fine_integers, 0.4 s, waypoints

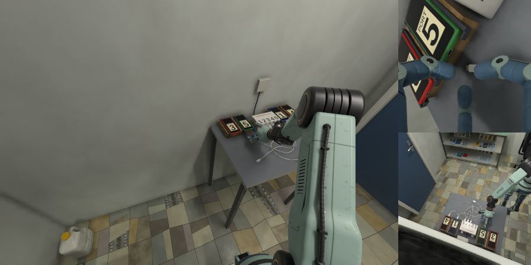R 573 -342 53, 74 1 -67, -67 1 -74, 24, tips 0 -20 132, 18 10 133, -17 10 133. Base. Camera 50 184 713, 68 -23 -70, -32 -95 0
57256,-34198,5287,-17168,17241,-7518,2439,0,-1988,13221,1777,1023,13283,-1735,1036,13290,0,0,0

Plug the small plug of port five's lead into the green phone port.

55427,-34183,6373,-17202,17291,-7607,2447,0,-1958,13198,1790,1036,13286,-1765,1086,13273,2,-14,0
